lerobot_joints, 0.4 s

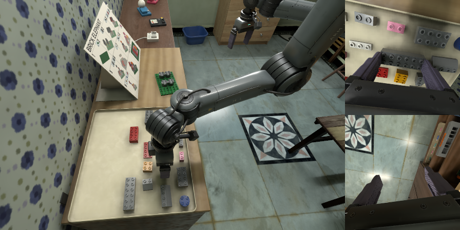R joints 15 -9 -31 78 7 -95 25, 463 6 127, 0 0 -100, 0 100 0, 94. L joints 2 -3 80 88 30 -85 -43, 84 611 43, 0 0 -100, -92 38 0, 89. Torso joints 656. Base. Camera -140 708 609, 54 -29 -79, -45 -89 3
{"right_j1.pos": 15.1, "right_j2.pos": -8.7, "right_j3.pos": -31.3, "right_j4.pos": 77.7, "right_j5.pos": 6.9, "right_j6.pos": -95.1, "right_j7.pos": 25.5, "right_grip.pos": 100, "left_j1.pos": 2.3, "left_j2.pos": -2.6, "left_j3.pos": 80.1, "left_j4.pos": 88.1, "left_j5.pos": 30.2, "left_j6.pos": -84.9, "left_j7.pos": -42.5, "left_grip.pos": 94, "t1.pos": 656.3, "forward.pos": 0.0, "left.pos": 0.0, "turn_left.pos": 0.0}

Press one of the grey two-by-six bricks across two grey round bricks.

{"right_j1.pos": 15.1, "right_j2.pos": -8.6, "right_j3.pos": -31.2, "right_j4.pos": 77.7, "right_j5.pos": 6.9, "right_j6.pos": -95.1, "right_j7.pos": 25.4, "right_grip.pos": 100, "left_j1.pos": -1.7, "left_j2.pos": -3.9, "left_j3.pos": 68.1, "left_j4.pos": 94.3, "left_j5.pos": 35.6, "left_j6.pos": -90.1, "left_j7.pos": -34.8, "left_grip.pos": 84, "t1.pos": 656.4, "forward.pos": 0.1, "left.pos": -0.2, "turn_left.pos": 0.0}
